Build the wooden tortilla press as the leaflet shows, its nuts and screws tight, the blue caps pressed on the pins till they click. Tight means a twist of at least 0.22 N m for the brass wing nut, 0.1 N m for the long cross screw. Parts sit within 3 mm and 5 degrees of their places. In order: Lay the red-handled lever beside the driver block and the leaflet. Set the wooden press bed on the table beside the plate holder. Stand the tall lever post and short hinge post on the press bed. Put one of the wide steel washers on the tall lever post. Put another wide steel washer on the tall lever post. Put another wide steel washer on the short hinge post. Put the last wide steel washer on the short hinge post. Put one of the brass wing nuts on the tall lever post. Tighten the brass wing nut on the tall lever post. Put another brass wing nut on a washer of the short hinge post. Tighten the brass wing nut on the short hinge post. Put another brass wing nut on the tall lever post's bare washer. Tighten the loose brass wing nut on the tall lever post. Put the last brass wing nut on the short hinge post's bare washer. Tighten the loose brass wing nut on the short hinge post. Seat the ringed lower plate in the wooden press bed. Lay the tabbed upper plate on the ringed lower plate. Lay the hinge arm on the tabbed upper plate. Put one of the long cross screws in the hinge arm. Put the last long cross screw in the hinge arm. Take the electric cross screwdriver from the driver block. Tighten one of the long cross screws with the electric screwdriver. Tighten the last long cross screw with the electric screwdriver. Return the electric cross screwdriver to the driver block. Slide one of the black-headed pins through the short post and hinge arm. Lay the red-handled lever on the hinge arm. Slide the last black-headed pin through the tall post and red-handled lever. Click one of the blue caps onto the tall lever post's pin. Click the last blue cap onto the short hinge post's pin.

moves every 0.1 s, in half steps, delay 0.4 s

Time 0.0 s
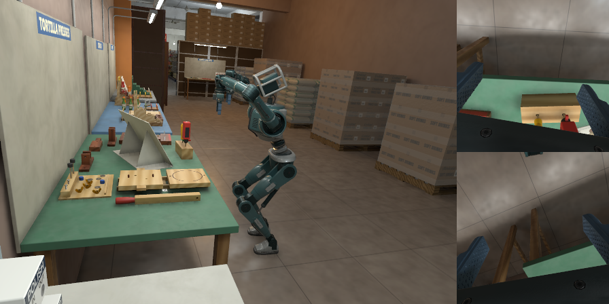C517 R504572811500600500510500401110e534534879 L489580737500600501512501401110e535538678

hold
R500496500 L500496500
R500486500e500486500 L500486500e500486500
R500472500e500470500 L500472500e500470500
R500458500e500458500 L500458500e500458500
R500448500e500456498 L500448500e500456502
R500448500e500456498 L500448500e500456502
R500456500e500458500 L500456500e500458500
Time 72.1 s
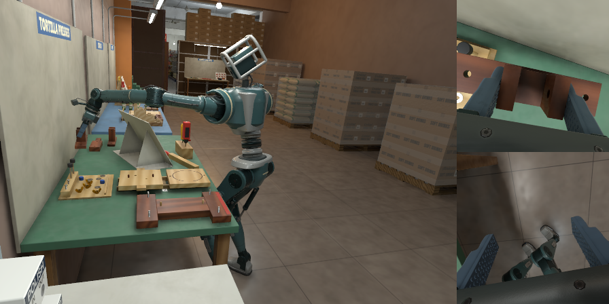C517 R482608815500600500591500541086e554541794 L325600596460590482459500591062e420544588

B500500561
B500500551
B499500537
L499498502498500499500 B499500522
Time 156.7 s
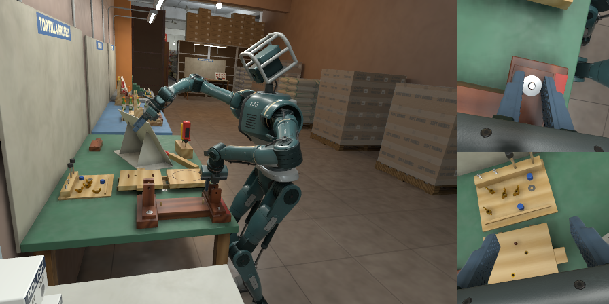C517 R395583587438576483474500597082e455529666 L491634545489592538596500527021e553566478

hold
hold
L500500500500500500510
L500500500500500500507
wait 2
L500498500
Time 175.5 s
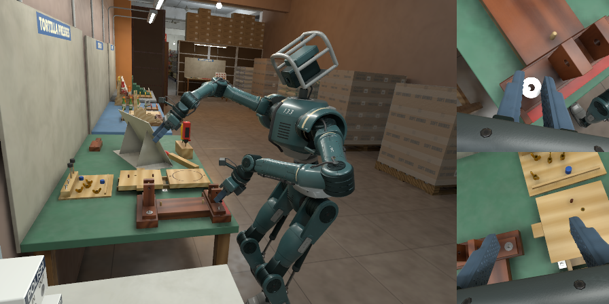C517 R427583550437576484476500597082e488529629 L500627506451582527549500587021e582570440

L501520498
L501518498501498498500
hold
L500504500
hold
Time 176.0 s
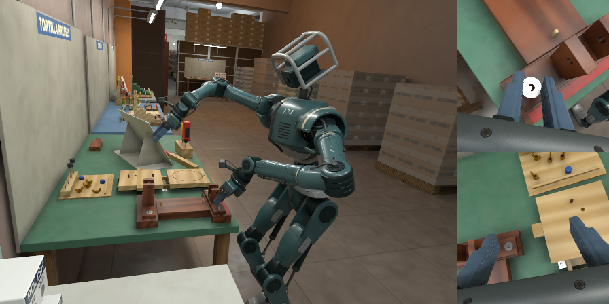C517 R427583550437576484476500597082e488529629 L500629506451582528549500587021e582571440

hold
L500502500
L499506502500502500500
L501510502
L501510502
L500510500499500502500
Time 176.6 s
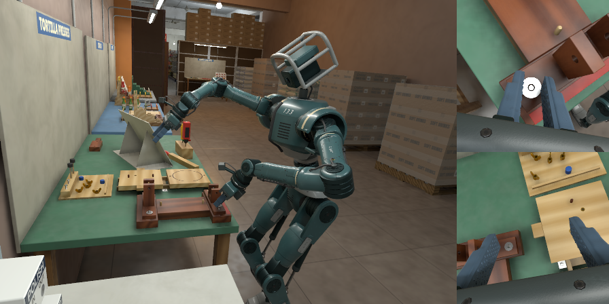C517 R427583550437576484476500597082e488529629 L500631505451583527548500588021e581572441

L500510500
L500510500
L500508500
L500506500
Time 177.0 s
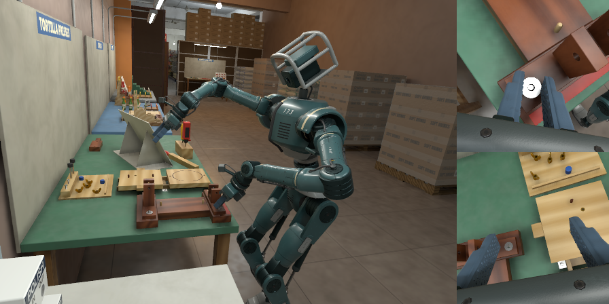C517 R427583550437576484476500597082e488529629 L500633506451583528549500587021e581572441

L500500500
hold
hold
hold
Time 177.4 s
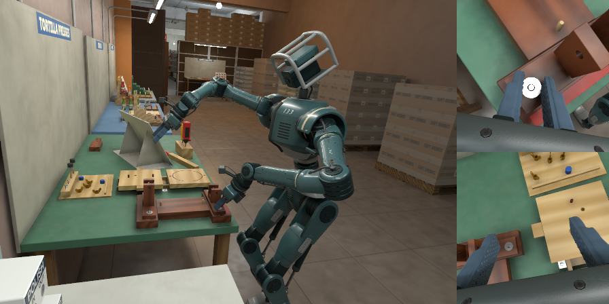C517 R427583550437576484476500597082e488529629 L500634506450582527549500587021e581573441

hold
hold
L500500500500500500510
L498500499500500500507
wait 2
L500494500
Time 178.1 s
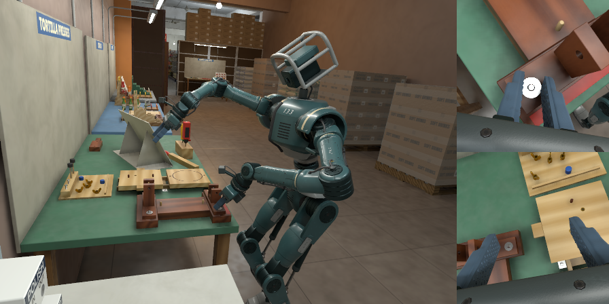C517 R427583550437576484476500597082e488529629 L500634506451582527549500587021e581573441

L502484501
L502470499
L500456500
L500454500
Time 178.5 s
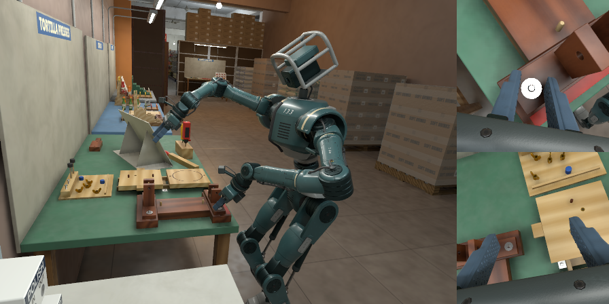C517 R427583550437576484476500597082e488529629 L500634506451582527549500587028e581573441

L500464500
L500480500
L500492500
hold
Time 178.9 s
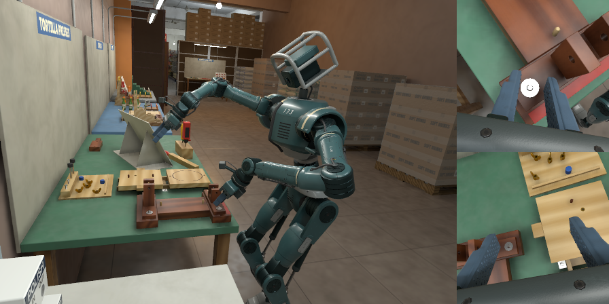C517 R427583550437576484476500597082e488529629 L500628506450582527549500587028e582571440

hold
hold
B499497504
B498492512
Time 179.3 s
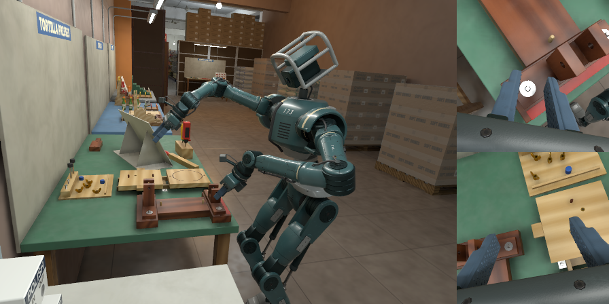C517 R427583550437576484476500597082e488529629 L500623506451582527549500587028e582569440

B497486522
B495480530
B494475537
B493470543
B493467548
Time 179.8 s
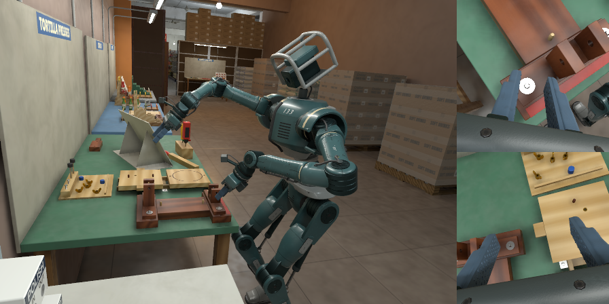C517 R427583549438576483473500596082e487529629 L502623506450582526547500588028e584569441

B493465552
B493464554
B492464555
B492465553
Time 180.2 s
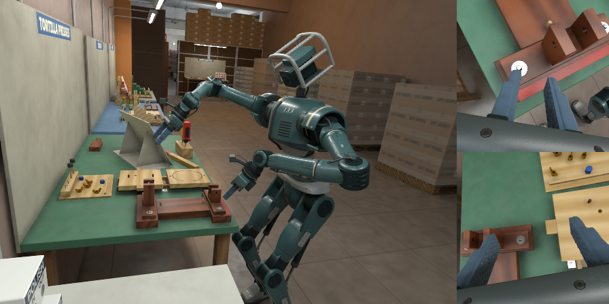C517 R430583542440576476462500593082e481529628 L509623508447582520536500593028e597569452

B493466551
B494468548
B494472542
B495477535
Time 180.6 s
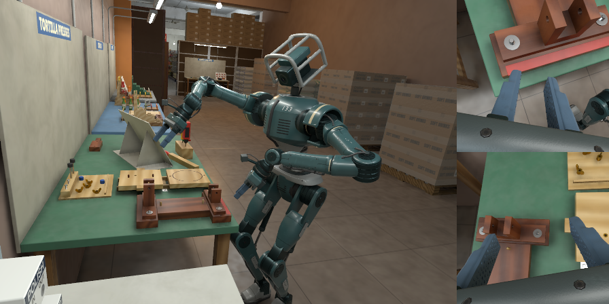C517 R436583532445576466448500585082e472529626 L519623511445582511521500598028e615569470

B496482528
B497487520
B498492511
B500497506
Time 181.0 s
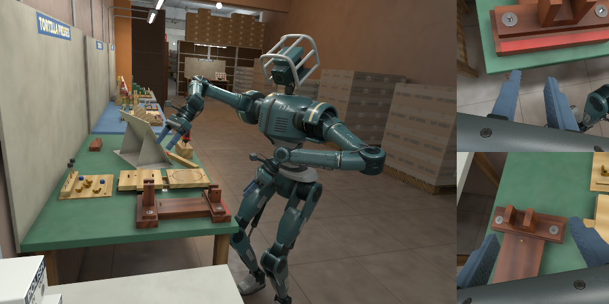C517 R441583525450576459437500577082e464529622 L527623516444582504507500600028e628569489

B504496512
B509492526
B514487542
B518483555
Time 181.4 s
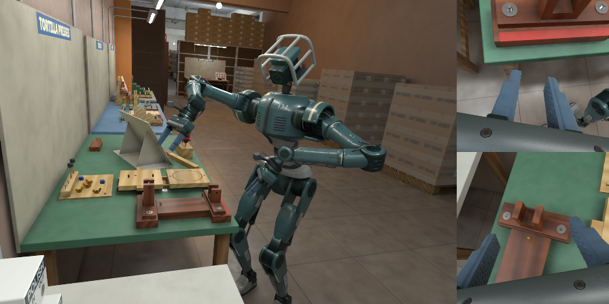C517 R444583522452576456433500574082e461529620 L530623518443582501502500600028e633569498

B521480565
B523479570
B525478573
B525479572
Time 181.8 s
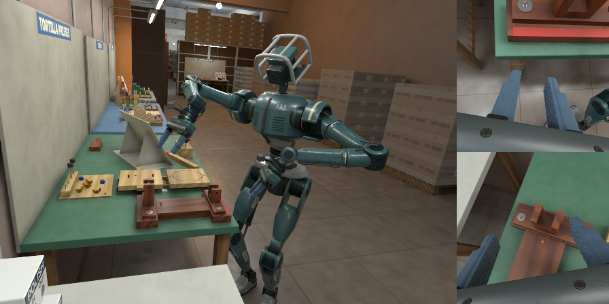C517 R447583510456576452426500568082e457529612 L533623513444582496493500600028e637569502

B523480568
B520482561
B517485551
B512489537
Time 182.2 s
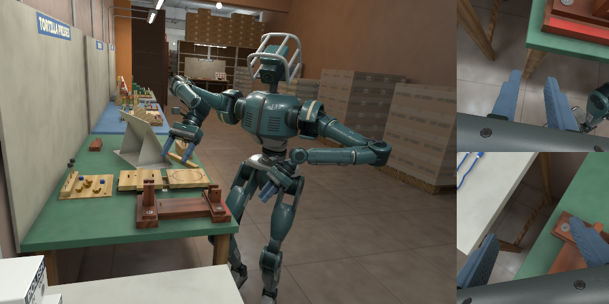C517 R460583484467576444414500551082e448529587 L543623505446582484472500596028e646569516

B507493522
hold
hold
hold
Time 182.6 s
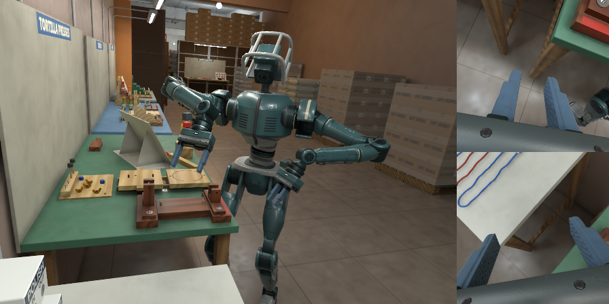C517 R473583465477576440406500535082e444529562 L552623500449582475456500590028e652569529

hold
hold
E496500
E477500
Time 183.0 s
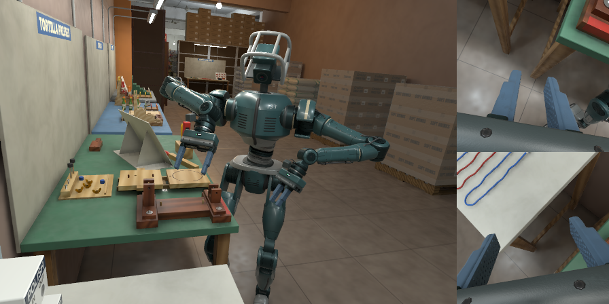C517 R476583463479576439406500533082e444529557 L553623500450582474454500589028e653569532

E446500
E411500
E385500
E373500
E379500
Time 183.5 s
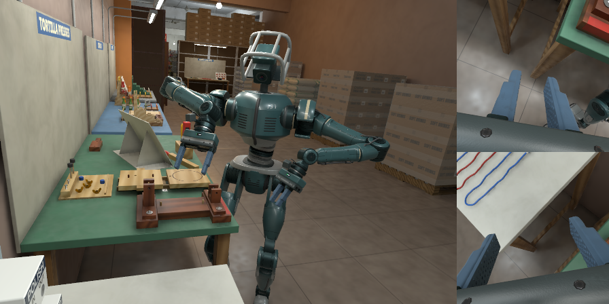C517 R476583463479576439406500533082e444529558 L553623500450582474454500589028e653569532

E403500
E439500
hold
hold
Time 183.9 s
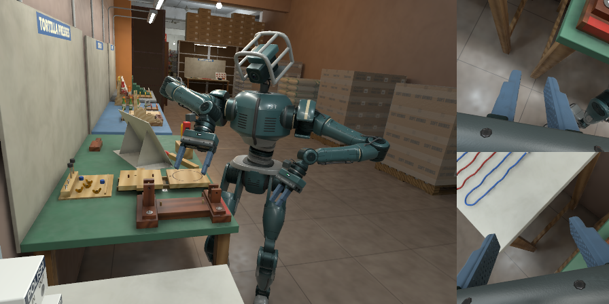C517 R476583463479576439406500533082e444529557 L553623500450582474454500589028e653569532

hold
hold
hold
hold
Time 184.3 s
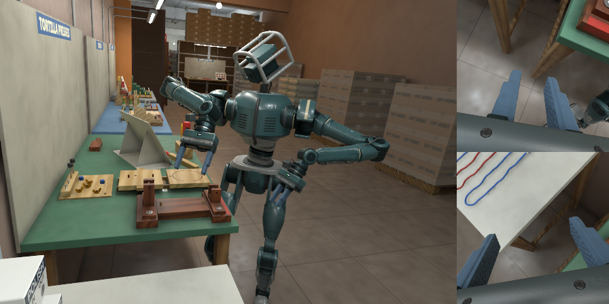C517 R476583463479576439406500533082e444529557 L553623500450582474454500589028e653569532

R488504510503500499460
R472512519504502497460
R451520533507504495460
R434526545511506492460
R423530553514506491462
R419534557514506489500
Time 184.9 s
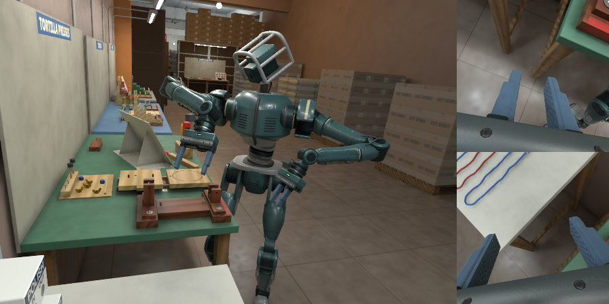C517 R475583464479577439406500533082e443529558 L553623500450582474454500589028e653569532

R415534560514506489500e448514558
R415534560514506491500e455512558
R415534560514508491500
R416534558514508491500
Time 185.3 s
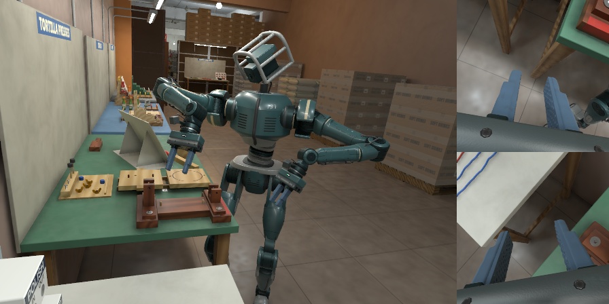C517 R462588473481582446407502537046e433532566 L553623500450582474454500589028e653569532

R416534558515508492500
R416532558515508492500
R416532558515508492500
R415534560515508492500
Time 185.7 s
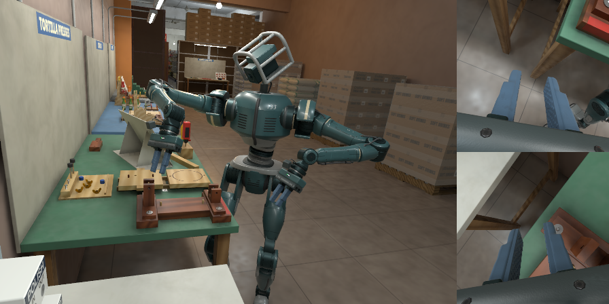C517 R444596486484588455409505541026e422535579 L553623500450582474454500589028e653569532

R416534558515508492500e484514539
R415532560515508492500e487510538
R415530560514508491500
R415534560515508492500
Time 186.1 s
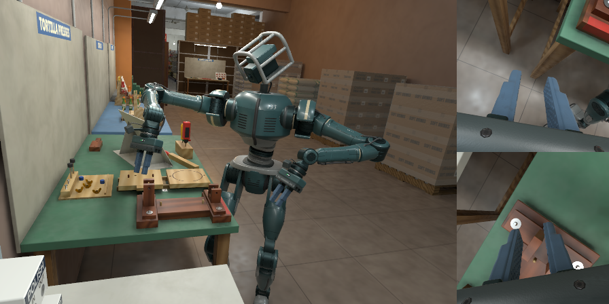C517 R425603498488593466412506547026e416540590 L553623500450582474454500589028e653569532

R416532558514508494500
R418532559514508494500
R415532560514508494500
R415532560516508495500
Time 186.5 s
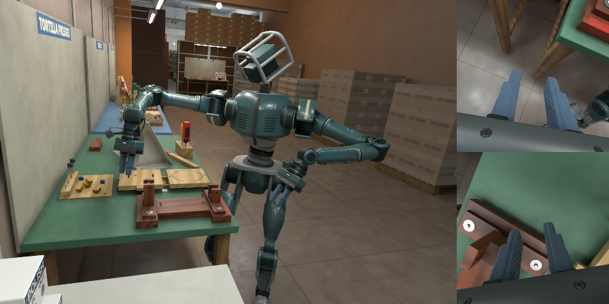C517 R407610511492597477415506553026e413544599 L553623500450582474454500589028e653569532

R417534556516508495500
R424536551513508496500
R438544542511506497500
R454550533508504497500
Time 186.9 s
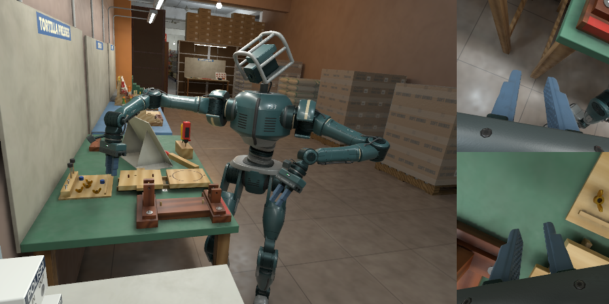C517 R389617524496599488419504558026e411547602 L553623500450582474454500589028e653569532

R476546517
R490536506
R497520501
hold
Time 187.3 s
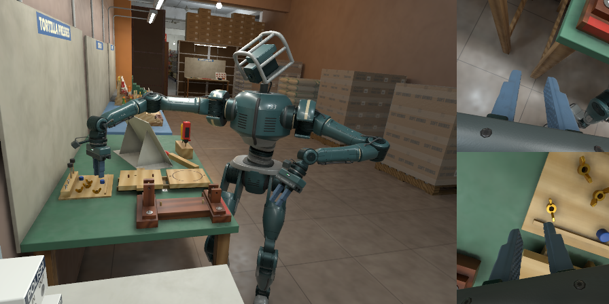C517 R373625536500600498422501563026e412552599 L553623500450582474454500589028e653569532

hold
hold
R500514504500502500500
R499530506
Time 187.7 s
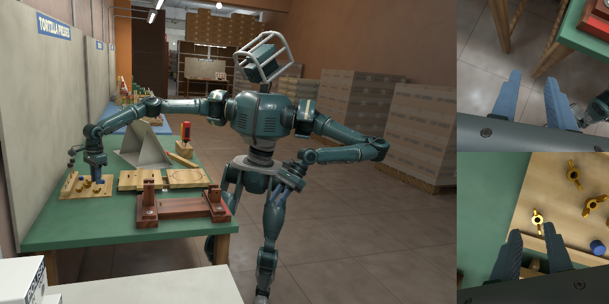C517 R369633538500600500423500564026e413556596 L553623500450582474454500589028e653569532

R498544508500502500500
R497550505500502500500
R497542505
R500528500500502500500
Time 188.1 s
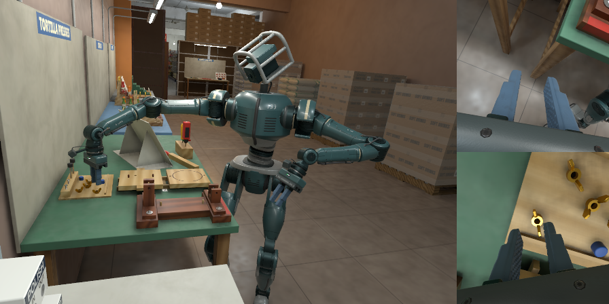C517 R369635538500600500423500564026e413556596 L553623500450582474454500589028e653569532

R500512500
R500504500
hold
R500500500500500500486
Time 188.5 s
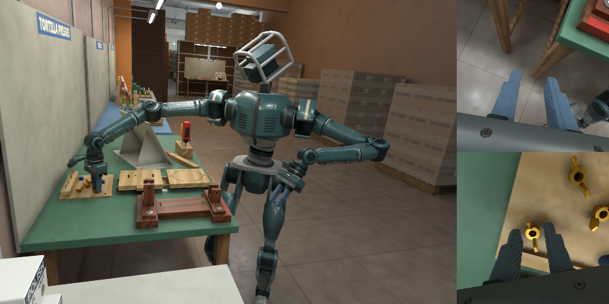C517 R369644540500600500424500565026e414561594 L553623500450582474454500589028e653569532

hold
hold
hold
hold
R500492500500500500495
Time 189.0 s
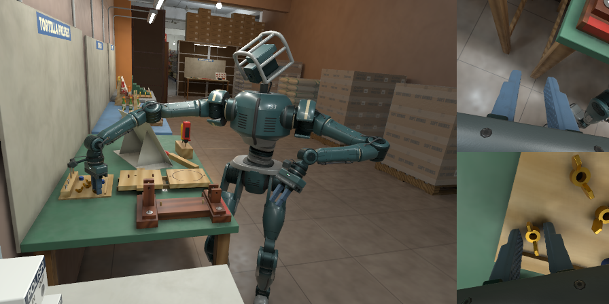C517 R369645540500600500424500565022e414562593 L553623500450582474454500589028e653569532

R500482500e497482501
R500466500e495478509
R500454500e494474515
R499454502
R502464501
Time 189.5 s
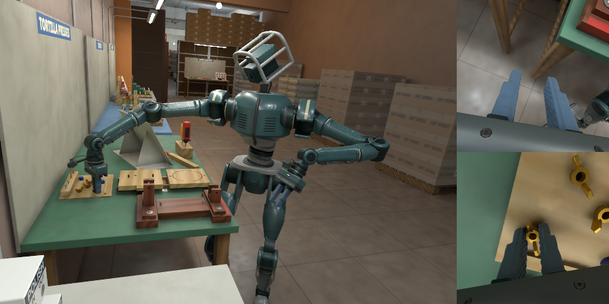C517 R369644539500600500424500565015e414561594 L553623500450582474454500589028e653569532

R502482501
hold
hold
R505486494500488500500
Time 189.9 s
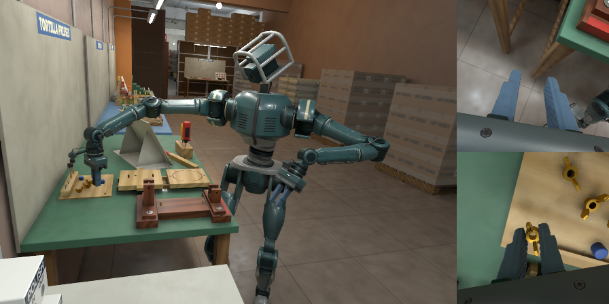C517 R369635540500600500424500565015e413556596 L553623500450582474454500589028e653569532

R514470489500476500500
R525446481500460500500
R535428475500446500500
R542412470500434500500
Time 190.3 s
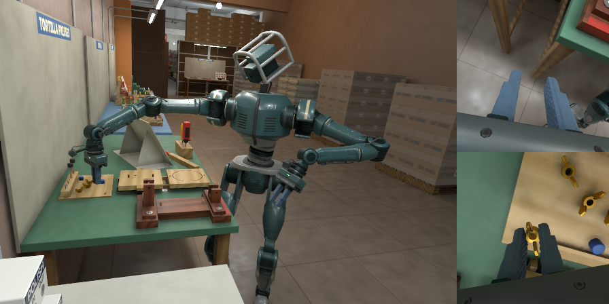C517 R369633540500600500424500565015e412555597 L553623500450582474454500589028e653569532

R544408466500430500500
R547408466500428500500
R550414463500428500500
R555432459500430500500
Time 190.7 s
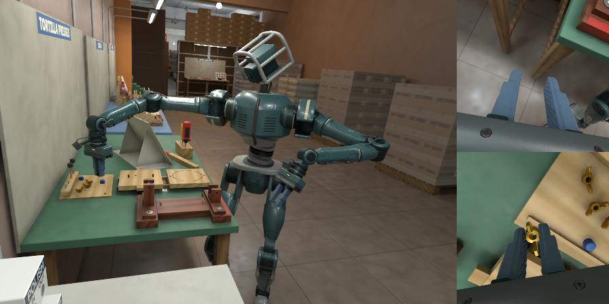C517 R375621535500600500407500536015e412551599 L553623500450582474454500589028e653569532

R566452451500428500500e513474471
R576476444500430500500
R584490437500428500500
R587498435500428500500
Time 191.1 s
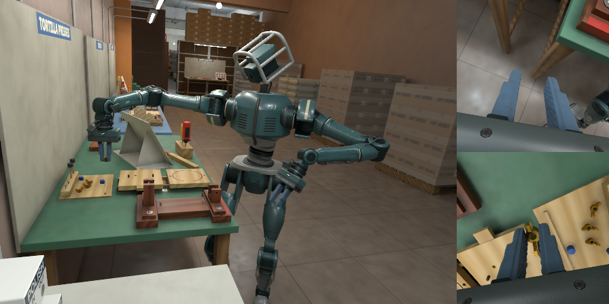C517 R386602527500600500401500483015e413544598 L553623500450582474454500589028e653569532

R587502435498428499500
R587506437498430499500
R586512438500428500500
R579526442500430500500
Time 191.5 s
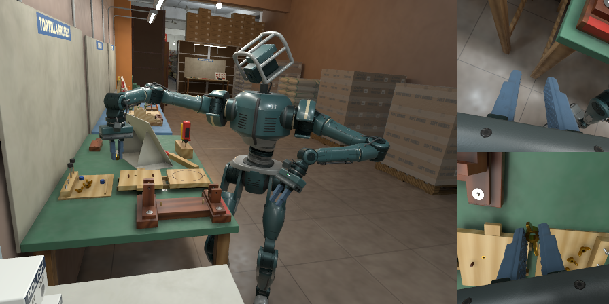C517 R402597515500600500424500435015e416540590 L553623500450582474454500589028e653569532

R574542444498430499500e535512441
R569558445498430499500
R563566451498434499500
R551572461500446500500
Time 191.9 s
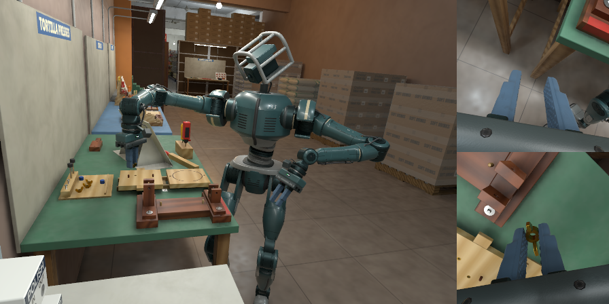C517 R421599501500600500467500406015e421540578 L553623500450582474454500589028e653569532

R537570472499462502500
R522558484498478499500
R507542495498490499500
R501520498
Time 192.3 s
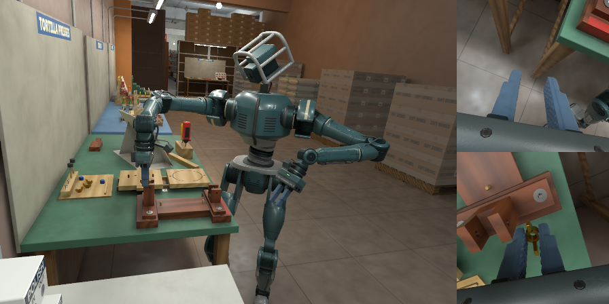C517 R435612490501600500517500401015e429545566 L553623500450582474454500589028e653569532

R500506500
hold
hold
R500510500
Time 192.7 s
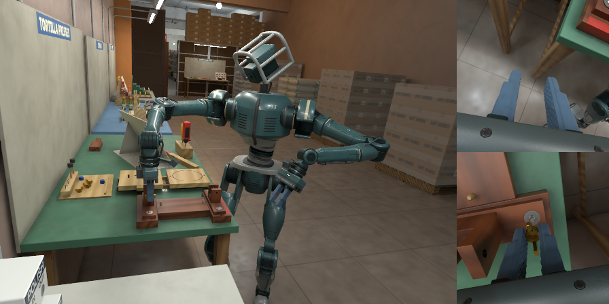C517 R439623487501600500531500405015e433552561 L553623500450582474454500589028e653569532

R500520500500502500500
R499532502
R499538502500502500500
R499530502
R499520502
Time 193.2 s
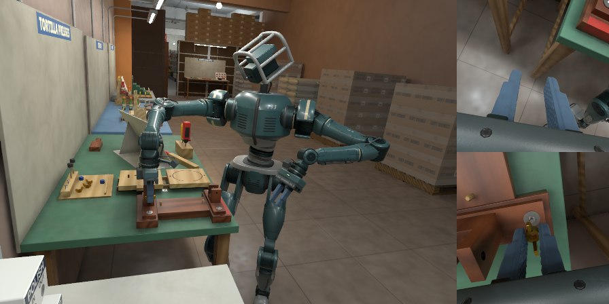C517 R439624487500600500531500405015e433552561 L553623500450582474454500589028e653569532

hold
hold
hold
R498502499
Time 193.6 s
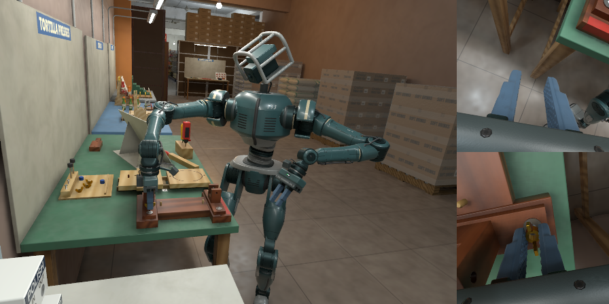C517 R439631488500600500530500404015e434556560 L553623500450582474454500589028e653569532

R496506498502502501500
R496510498
R498510499499500502500
R500508500
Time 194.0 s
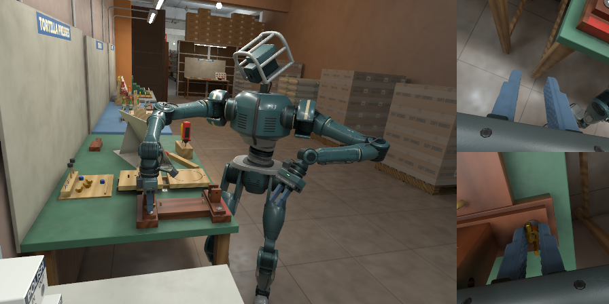C517 R439632488500600500530500404015e434556561 L553623500450582474454500589028e653569532

R500500500500500500500
hold
hold
hold
